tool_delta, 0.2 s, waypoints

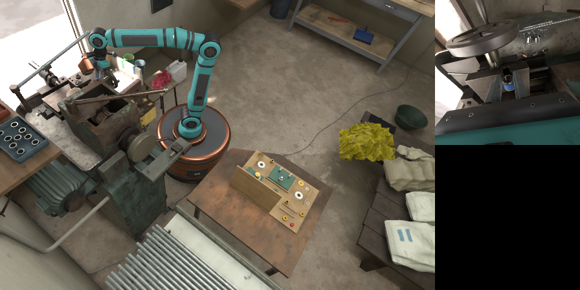R -520 1041 1099, -17 96 -23, 81 0 -59, 24. Base. Camera 2077, 10 82 56, 99 -13 0

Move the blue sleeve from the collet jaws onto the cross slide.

R500500500500500500514 B500500500
